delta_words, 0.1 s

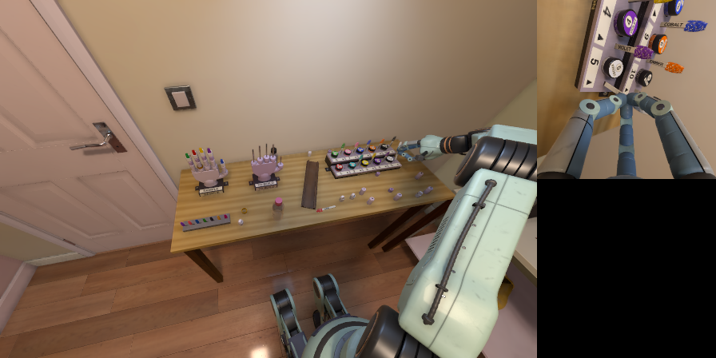R 581 537 600, -34 71 62, 2 -65 76, 0, tips 0 -7 147, 6 4 148, -7 4 147. Base. Camera 1301, 0 77 63, 100 0 0

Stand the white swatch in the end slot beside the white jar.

R right 1 down 5 away 3 tipaway 0t500504498i494498497m506497497 B500500500
